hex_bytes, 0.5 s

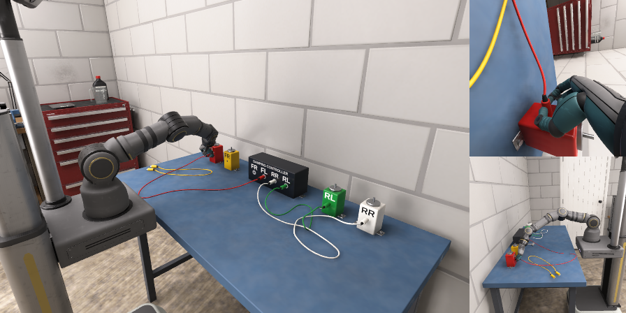R -138 488 1346, 36 84 40, -74 0 68, 2, tips 17 28 90, 16 48 91, 5 38 53. Base. Camera 526, -1 34 94, 100 2 0

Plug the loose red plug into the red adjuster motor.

8038087F68117F780BFFF7FE7E980F7FE80B811800800800800800800
